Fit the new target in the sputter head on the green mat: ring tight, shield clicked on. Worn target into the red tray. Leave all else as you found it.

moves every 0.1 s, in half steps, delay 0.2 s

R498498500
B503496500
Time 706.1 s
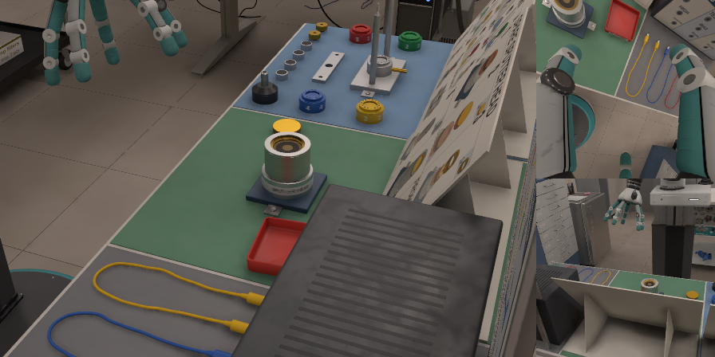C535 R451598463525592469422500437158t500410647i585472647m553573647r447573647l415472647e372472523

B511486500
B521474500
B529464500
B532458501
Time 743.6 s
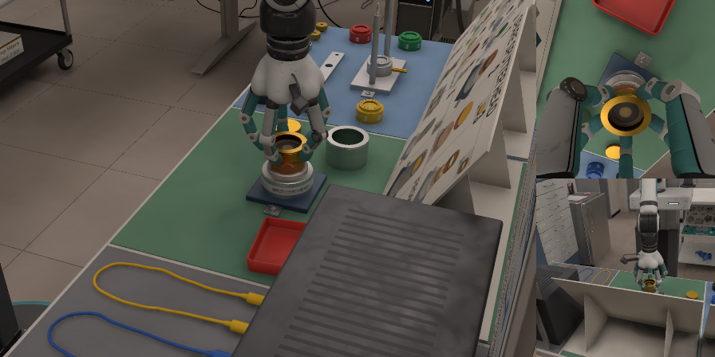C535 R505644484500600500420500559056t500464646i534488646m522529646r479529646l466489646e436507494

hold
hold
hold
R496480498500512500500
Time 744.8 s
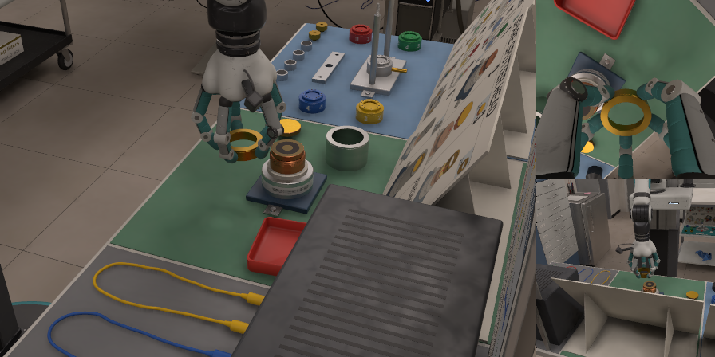C535 R483643478500600500430501571056t500464646i534489646m522529646r479529646l466489646e427496491

R461576490500532500500
R480560495500530500500
R490536499500528500500
R496514498
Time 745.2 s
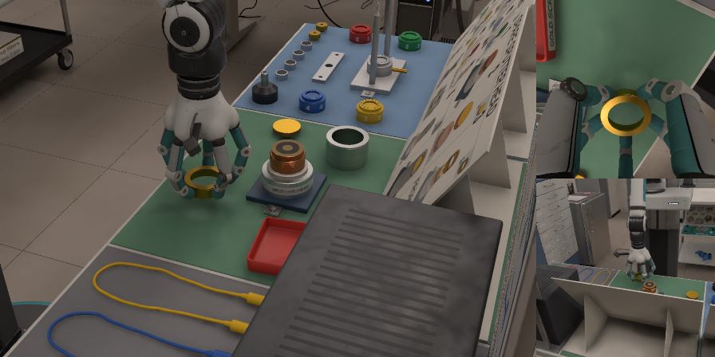C535 R473659475500600500450500586056t500464646i534489646m522529646r479529646l466489646e432504486

R498502498500506500500
hold
hold
R498498500500500498500t500511496i482506493m490486494r511487494l517504494
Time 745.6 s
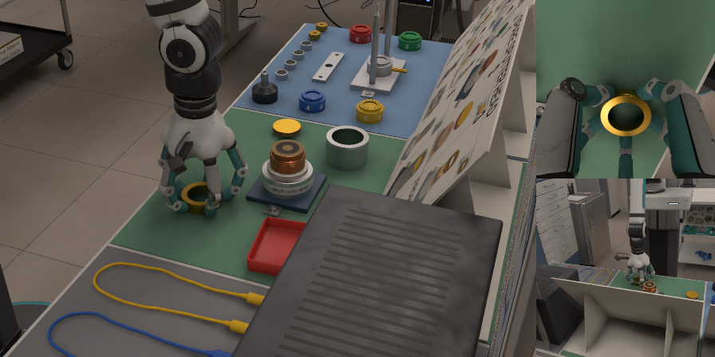C535 R472662475499600500459500591056t500464646i534489646m522529646r479529646l466489646e433506486

Rt500504499i494502498m497495498r504495498l506501498
Rt500499500i500500501m500501500r500501500l499500500
Ri501500500
Rm500501500r500501500
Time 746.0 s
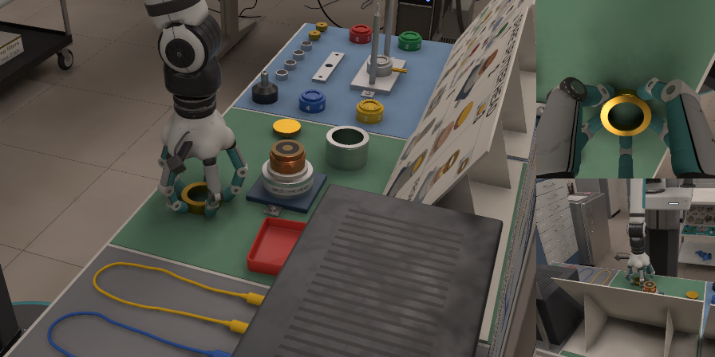C535 R472662475500600500459500591058t500463646i536488647m522530646r479530646l465489647e433505486

R498494500500502500500t500499500i501500500r499500500l499500500
R498470500500514500500t500497500i502499500m502502500r498502500l498499500
R500442500500528500500t500495500i505498500m503504500r497504500l494498500
R516418503500534500500r497504500l495498500
R536412508500534500500
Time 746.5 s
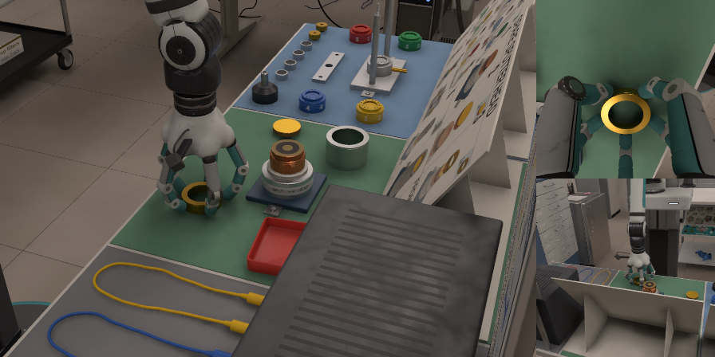C535 R473658475500600500466500594063t500460646i538488647m524532646r477532646l463488647e430501487

R563424515500530500500
R581444520500528500500
R595464523500528500500
R597480523500528500500
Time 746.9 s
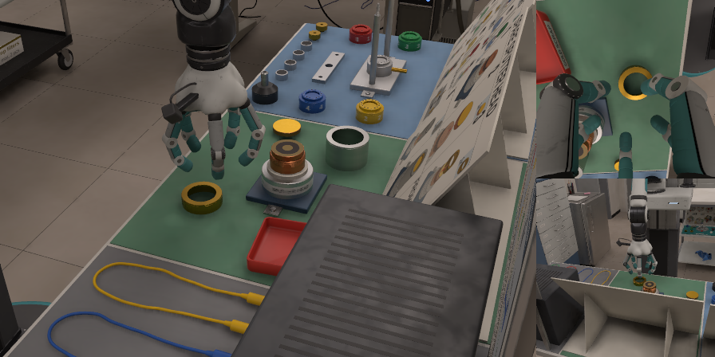C535 R482641478500600500489501599070t500457646i542486647m526535646r475535646l459487647e426495492

R583496520502528500500
R565506515502528500500
R534506508500518498500
R510500503500506498500
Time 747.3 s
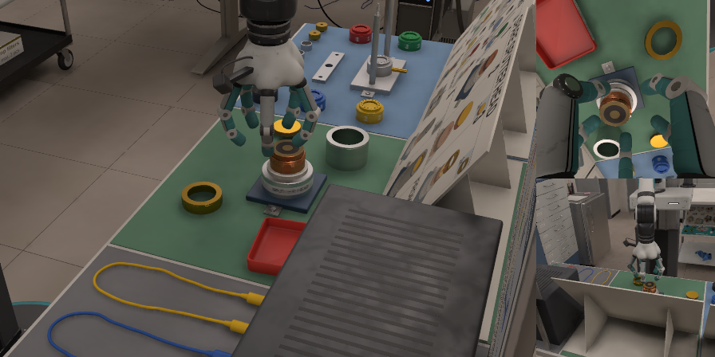C535 R502639483499600500510500600071t500457646i542486647m526535646r475535646l458486647e433503494

hold
hold
R498512498500510500500t500501500i498501500m499499500r501499500l502501500
R498526498500520500500t500504500i495502500m497497500r503496500l505502500
